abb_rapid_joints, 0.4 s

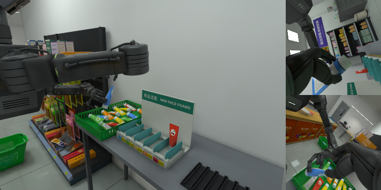R joints 98 34 -89 88 138 -70 -59, 476 -24 382, -11 18 -98, -30 93 21, 31, tips 12 17 105, 20 61 106, 5 62 106, -8 34 55, -18 33 50. L joints 35 44 -53 105 -45 42 34, 461 11 242, 55 -77 -31, 71 63 -31, 33, tips 12 -16 104, 20 -61 105, 5 -63 105, -9 -35 47, -18 -36 43. Torso joints 828. Base. Camera -7 -740 535, 69 67 -28, 70 -71 1
T_ROB_R: MoveAbsJ [97.7,34.4,-89.1,87.8,138.3,-69.5,-59.4], vmax, fine, tool0;
T_ROB_R: g_MoveTo 31.4;
T_ROB_R: Set_thumb [12.3,17.5,104.6];
T_ROB_R: Set_index [20.4,61.2,105.7];
T_ROB_R: Set_middle [5.0,61.6,105.7];
T_ROB_R: Set_ring [-8.3,33.7,55.5];
T_ROB_R: Set_little [-18.3,32.8,50.0];
T_ROB_L: MoveAbsJ [35.0,43.9,-53.1,104.9,-44.8,42.2,33.6], vmax, fine, tool0;
T_ROB_L: g_MoveTo 33.3;
T_ROB_L: Set_thumb [12.2,-16.3,104.5];
T_ROB_L: Set_index [20.2,-61.3,105.2];
T_ROB_L: Set_middle [5.1,-62.9,105.3];
T_ROB_L: Set_ring [-8.5,-35.2,47.0];
T_ROB_L: Set_little [-18.3,-35.7,42.8];
Set_torso [828.3];
Set_base [0.0,0.0,0.0];

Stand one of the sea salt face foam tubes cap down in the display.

T_ROB_R: g_MoveTo 31.5;
T_ROB_R: Set_thumb [12.5,17.3,104.7];
T_ROB_R: Set_index [20.4,61.3,105.7];
T_ROB_R: Set_middle [5.0,61.7,105.7];
T_ROB_R: Set_ring [-8.3,33.7,55.0];
T_ROB_R: Set_little [-17.9,32.8,49.3];
T_ROB_L: MoveAbsJ [42.1,38.9,-53.3,97.0,-46.2,59.2,23.3], vmax, fine, tool0;
T_ROB_L: g_MoveTo 18.6;
T_ROB_L: Set_thumb [13.8,-38.2,98.5];
T_ROB_L: Set_index [18.9,-50.1,102.5];
T_ROB_L: Set_middle [5.0,-51.3,102.2];
T_ROB_L: Set_ring [-8.6,-35.4,46.8];
T_ROB_L: Set_little [-18.0,-35.7,42.8];
